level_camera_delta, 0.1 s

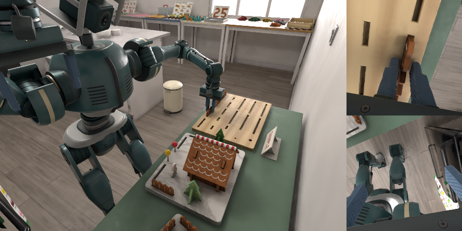R -259 180 363, 0 100 0, -64 0 -77, 110. L 181 534 856, 0 100 -1, -85 1 53, 18. Base. Camera 573, -1 55 83, 100 1 0

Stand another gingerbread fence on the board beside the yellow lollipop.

L500500500500500500483
